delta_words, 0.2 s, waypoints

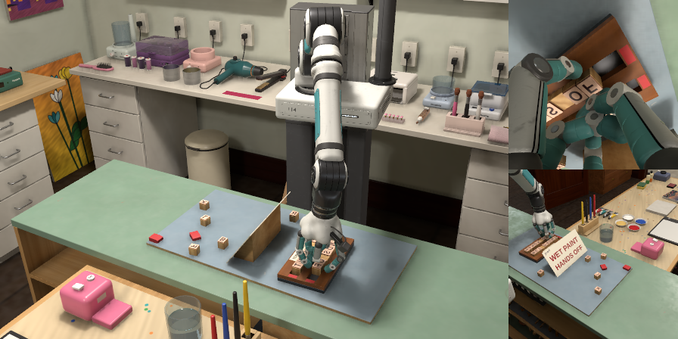R 121 878 1180, -11 99 4, -88 -12 47, 28, tips 0 -33 147, -14 4 118, 9 13 148, -10 14 148, 20 7 91. Base. Camera 927, -2 46 89, 100 4 0

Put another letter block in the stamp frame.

R right 0 open 2t500496500i497501496m500499500r500500499l500500502 B500500500
